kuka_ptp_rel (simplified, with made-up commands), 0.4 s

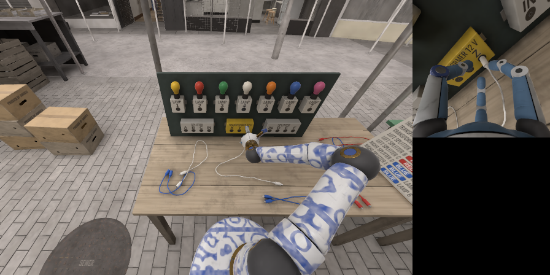R joints 55 67 58 118 11 -54 101, 677 -92 128, 91 -13 -39, -41 -29 -86, 33, tips 0 -26 147, 21 12 146, -21 12 146. Torso joints 568. Base. Head 0 46. Camera 21 151 774, 70 0 -72, 0 -100 0

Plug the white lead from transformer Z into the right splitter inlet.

PTP_REL {A1 3.27, A2 -4.65, A3 2.91, A4 7.75, A5 2.38, A6 -2.75, A7 1.01}
GRIP(35.2)
